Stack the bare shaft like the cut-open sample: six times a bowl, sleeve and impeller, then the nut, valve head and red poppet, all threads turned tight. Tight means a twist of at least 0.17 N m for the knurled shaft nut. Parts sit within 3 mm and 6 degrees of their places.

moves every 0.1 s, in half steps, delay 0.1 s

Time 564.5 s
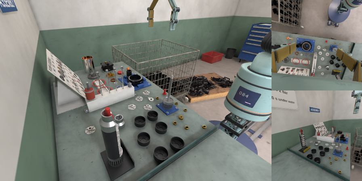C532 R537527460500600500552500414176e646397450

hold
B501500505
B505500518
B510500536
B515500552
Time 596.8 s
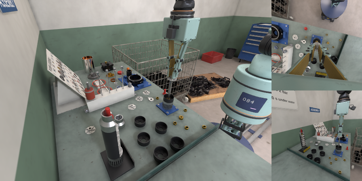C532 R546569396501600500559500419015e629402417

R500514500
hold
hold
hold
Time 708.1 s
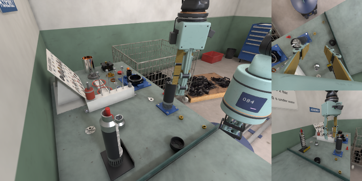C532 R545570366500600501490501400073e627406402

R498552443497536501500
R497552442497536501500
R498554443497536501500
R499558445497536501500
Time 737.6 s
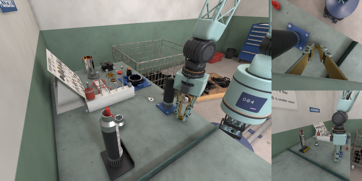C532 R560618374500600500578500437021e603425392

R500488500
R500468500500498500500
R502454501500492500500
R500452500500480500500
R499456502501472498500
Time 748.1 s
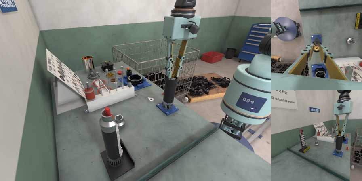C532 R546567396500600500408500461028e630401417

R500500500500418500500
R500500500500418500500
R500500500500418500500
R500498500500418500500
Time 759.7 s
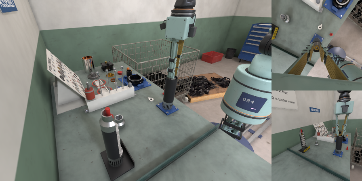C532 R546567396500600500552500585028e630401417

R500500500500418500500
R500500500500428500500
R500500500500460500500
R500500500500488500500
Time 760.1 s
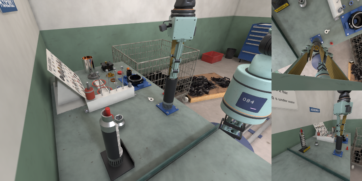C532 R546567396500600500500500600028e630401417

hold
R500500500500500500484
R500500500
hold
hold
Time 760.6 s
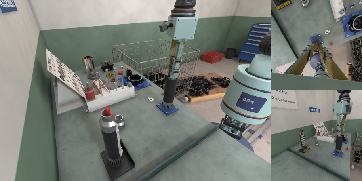C532 R546567396500600500498500600021e630401417

R500500500500510500500
R500500500500542500500
R500500500500570500500
R500500500500580500500
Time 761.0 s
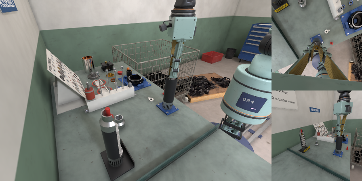C532 R546567396500600500511500599021e630401417

R500500500500582500500
R500500500500584500500
R500500500500582500500
R500500500500582500500
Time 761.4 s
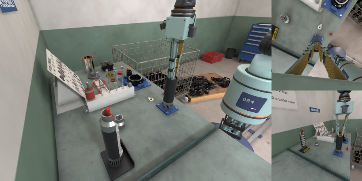C532 R546567396500600500560500580021e630401417

R500500500500582500500
R500500500500582500500
R500500500500582500500
R500500500500582500500
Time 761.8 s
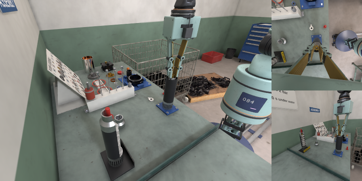C532 R546567396500600500597500523021e630401417

R500500500500582500500
R500500500500582500500
R500500500500582500500
R500500500500584500500
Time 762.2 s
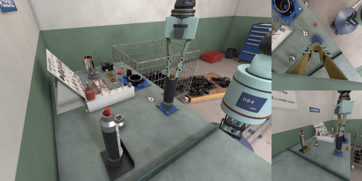C532 R546567396500600500593500463021e630401417

R500500500500582500500
R500500500500582500500
R500500500500582500500
R500500500500584500500
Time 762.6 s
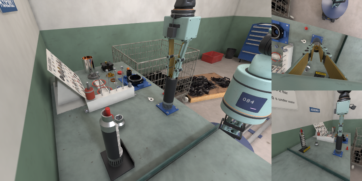C532 R546567396500600500554500416021e630401417

R500500500500582500500
R500500500500582500500
R500500500500582500500
R500500500500582500500
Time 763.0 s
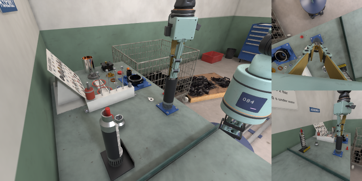C532 R546567396500600500496500400021e630401417

R500500500500582500500
R500500500500584500500
R500500500500584500500
R500500500500582500500
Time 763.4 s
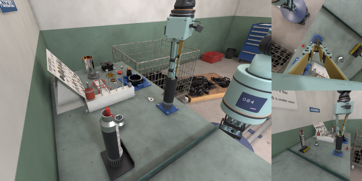C532 R546567396500600500438500421021e630401417

R500500500500582500500
R500500500500582500500
R500500500500582500500
R500500500500582500500
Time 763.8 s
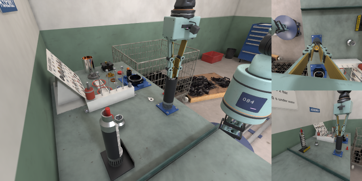C532 R546567396500600500404500471021e630401417

R500500500500582500500
R500500500500584500500
R500500500500582500500
R500500500500582500500
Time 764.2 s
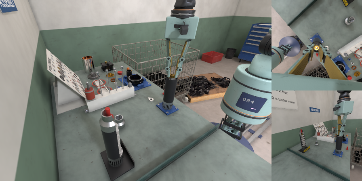C532 R546567396500600500405500532021e630401417

R500500500500582500500
R500500500500582500500
R500500500500568500500
R500500500500536500500
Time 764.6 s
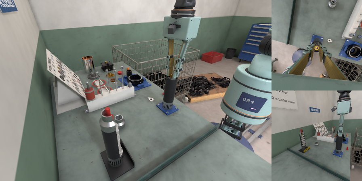C532 R546567396500600500441500581021e630401417

hold
hold
R500500500500500500510
R500500500500500500507
hold
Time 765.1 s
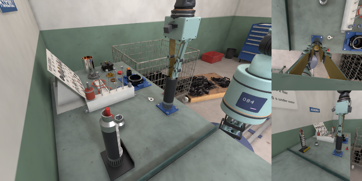C532 R546567396500600500455500589021e630401417

hold
R500500500500496500500
R500500500500468500500
R500500500500436500500
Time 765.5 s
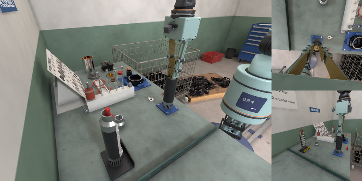C532 R546567396500600500454500589028e630401417

R500500500500420500500
R500500500500418500500
R500500500500418500500
R500500500500418500500
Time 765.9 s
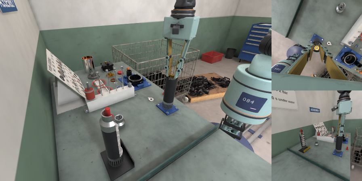C532 R546567396500600500415500553028e630401417

R500500500500418500500
R500500500500418500500
R500500500500418500500
R500500500500418500500
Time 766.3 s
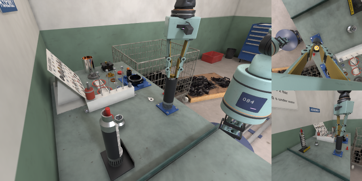C532 R546567396500600500400500494028e630401417

R500500500500418500500
R500500500500418500500
R500500500500418500500
R500500500500418500500
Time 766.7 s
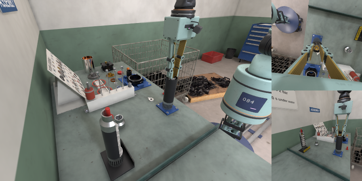C532 R546567396500600500417500444028e630401417

R500500500500418500500
R500500500500418500500
R500500500500416500500
R500500500502418501500
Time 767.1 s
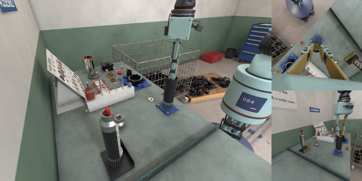C532 R546567396500600500473500404028e630401417

R500500500502418501500
R500500500500418500500
R499500502500418500500
R500500500500418500500
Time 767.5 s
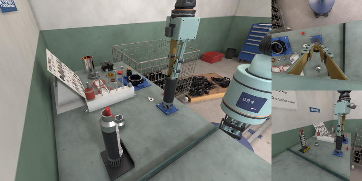C532 R546567396500600500526500403028e630401417

R500500500500418500500
R500500500500418500500
R500500500500418500500
R500500500500416500500
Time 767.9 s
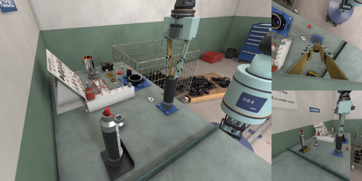C532 R546567396500600500582500442028e630401417

R500500500500418500500
R500500500500418500500
R500500500500418500500
R500500500500418500500
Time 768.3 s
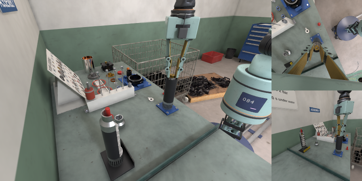C532 R546567396500600500600500500028e630401417

R500500500500418500500
R500500500500418500500
R500500500500418500500
R500500500500418500500
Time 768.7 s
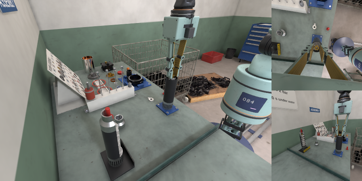C532 R546567396500600500581500558028e629401417

R500500500500418500500
R500502500500418500500
R500500500500418500500
R500500500500426500500
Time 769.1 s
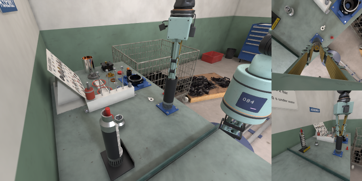C532 R546567396500600500540500592028e629401417

R500500500500454500500
hold
hold
R500500500499502502484
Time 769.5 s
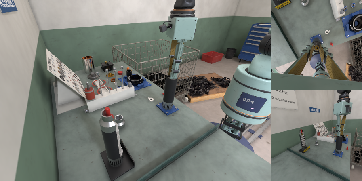C532 R546567396501600500497500600028e629401417

hold
R500498500500500500500
hold
hold
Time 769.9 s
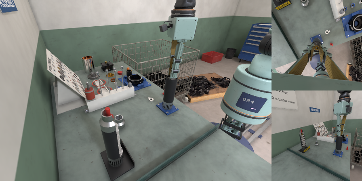C532 R546567396500600500498500600022e630401417

hold
R500500500500508500500
R500500500500538500500
R500500500500568500500
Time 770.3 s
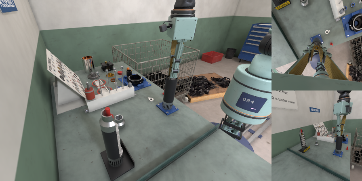C532 R546567396500600500500500600021e629401417

R500500500500580500500
R500500500500582500500
R500500500500582500500
R500500500500582500500
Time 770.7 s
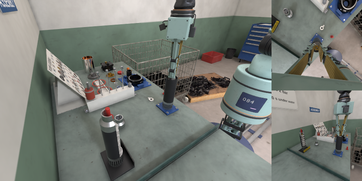C532 R546567396500600500552500585021e629401417

R500500500500582500500
R500500500500582500500
R500500500500582500500
R500500500500584500500
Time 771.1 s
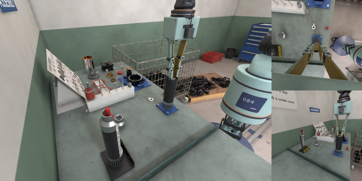C532 R546567396500600500589500546021e629401417

R500500500500582500500
R500500500500582500500
R500500500500582500500
R500500500500582500500
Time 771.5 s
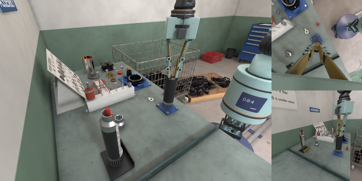C532 R546567396500600500599500487021e629401417

R500500500500582500500
R500500500500582500500
R500500500500584500500
R500500500500584500500
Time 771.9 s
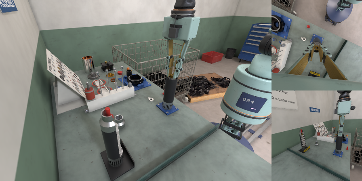C532 R546567396500600500568500426021e629401417

R500500500500582500500
R500500500500582500500
R500500500500582500500
R500500500500582500500
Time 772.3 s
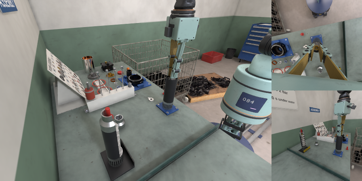C532 R546567396500600500512500401021e629401417

R500500500500582500500
R500500500500582500500
R500500500500582500500
R500500500500584500500
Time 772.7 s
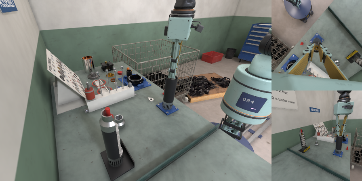C532 R546567396500600500453500412021e629401417

R500500500500584500500
R500500500500582500500
R500500500500582500500
R500500500500582500500
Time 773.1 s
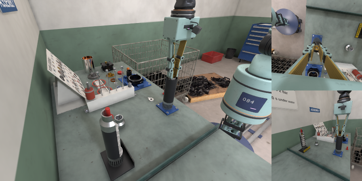C532 R546567396500600500414500449021e629401417

R500500500500582500500
R500500500500582500500
R500500500500582500500
R500500500500582500500
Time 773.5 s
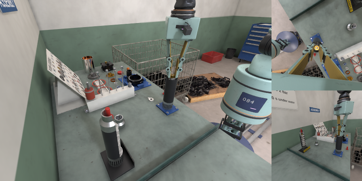C532 R546567396500600500401500516021e629401417

R500500500500582500500
R500500500500582500500
R500500500500582500500
R500500500500570500500
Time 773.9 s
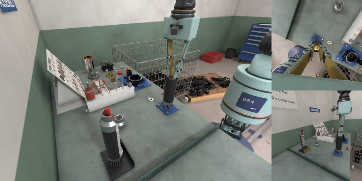C532 R546567396500600500428500570021e629401417

R500500500500538500500
R500500500500512500500
hold
hold
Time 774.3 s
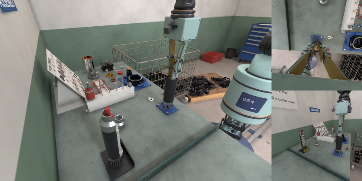C532 R546567396500600500455500589021e629401417

R500500500500500500510
R500500500500500500507
hold
hold
R500500500500486500500
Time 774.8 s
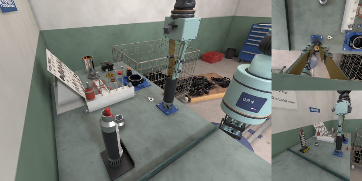C532 R546567396500600500455500589028e629401417

R500500500500454500500
R500500500500428500500
R500500500500418500500
R500500500500416500500
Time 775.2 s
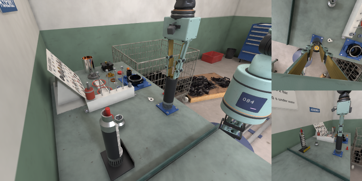C532 R546567396500600500431500572028e629401417

R500500500500416500500
R500500500500416500500
R500500500500416500500
R500500500500418500500
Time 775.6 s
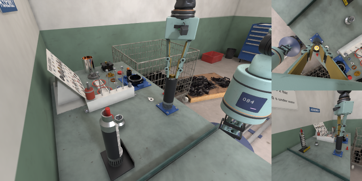C532 R546567396500600500402500518028e629401417

R500500500500418500500
R500500500500416500500
R500500500501418498500
R500500500501418498500
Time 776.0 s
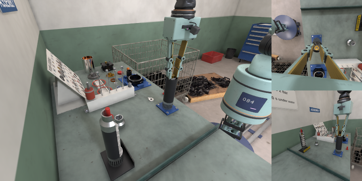C532 R546567396500600500407500464028e630401417

R498500499500416500500
R500500500500418500500
R500500500500418500500
R500500500500416500500
